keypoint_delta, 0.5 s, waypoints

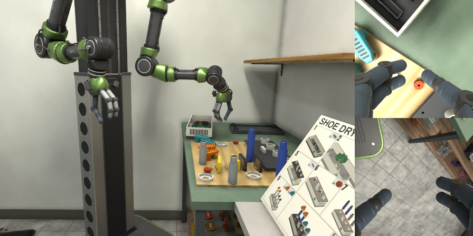R -248 179 858, 29 93 -23, 72 -37 -58, 60, tips 0 -39 145, 12 38 146, -12 38 146. L 240 262 1270, 0 100 9, 88 -4 48, 20, tips 0 19 146, 12 -18 147, -12 -18 146. Base. Camera 396, 0 21 98, 100 -1 0

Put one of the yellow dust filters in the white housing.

R500500500497502503503498498t500500500i500500500m500500500 L468492282506499500488496526t500500500i500501500m500499501 B500500500
